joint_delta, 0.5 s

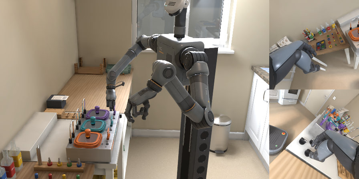R joints -11 83 -28 110 115 -38 -79, 348 -352 911, 1 4 -100, 34 94 4, 20, tips 17 28 123, 25 65 125, 6 65 124, -13 40 67. L joints 6 37 29 130 46 -107 7, 455 437 1239, 0 -1 -100, -100 -1 0, 36, tips 17 -20 124, 26 -73 124, 6 -73 124, -13 -40 67. Torso joints 843. Base. Camera 819 1409 1767, -31 -88 -36, -94 34 1

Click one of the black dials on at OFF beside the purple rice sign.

R516457476464473495488487t500506500i500492500m500492500r500499500 L500500500500500500500501t500500500i500500500m500499500r500500500 B500500500
